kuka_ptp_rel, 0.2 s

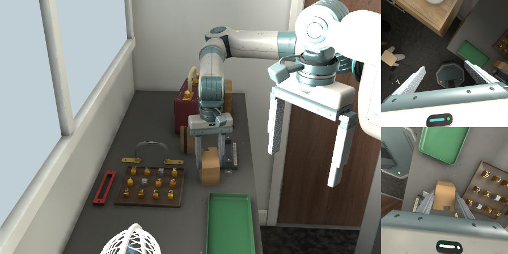R joints 49 79 -61 129 77 -86 -12, 411 -427 67, 0 0 -100, 87 -49 0, 57. L joints 113 18 -90 88 -68 98 -108, 588 30 377, 0 0 -100, 0 -100 0, 128. Torso joints 701. Base. Camera 1169 416 812, -55 -68 -48, -78 63 0

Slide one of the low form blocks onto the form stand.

R: PTP_REL {A1 0.05, A2 0.02, A3 0.04, A4 -0.04, A5 0.14, A6 -0.06, A7 -0.06}
R: GRIP(45.4)
